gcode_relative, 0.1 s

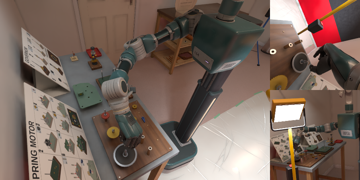R 552 222 122, 28 17 -94, -53 85 0, 19, tips 15 22 124, 16 68 125, 6 44 74, -10 40 66, -21 39 59. Base. Camera 658 471 671, -30 -65 -70, -93 36 7

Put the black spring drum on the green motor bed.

G91 G1 X0.6 Y0.7 Z-15.2 A0.0 B0.0 C0.0 S8.3
M100 (thumb) -1.1 -16.3 3.5
M100 (index) -2.3 18.2 3.9
M100 (middle) 0.0 0.5 3.4
M100 (ring) 0.0 0.0 2.9
M100 (little) 0.5 -1.0 1.2
